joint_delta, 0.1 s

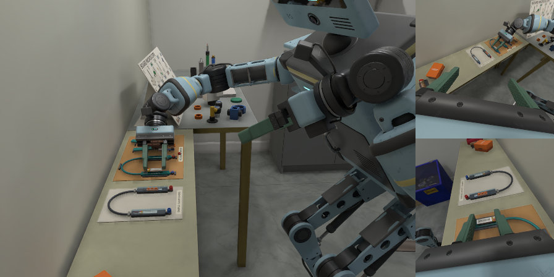R joints 110 40 -82 82 122 -46 122, 636 -99 32, 16 80 -57, 98 -19 1, 42. L joints 80 60 0 128 -81 85 -5, 463 265 270, 50 -64 -59, -83 -55 -10, 110. Torso joints 252. Base. Camera 704 786 504, -23 -88 -41, -97 25 -1

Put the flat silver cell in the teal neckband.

R489498505494503502489495
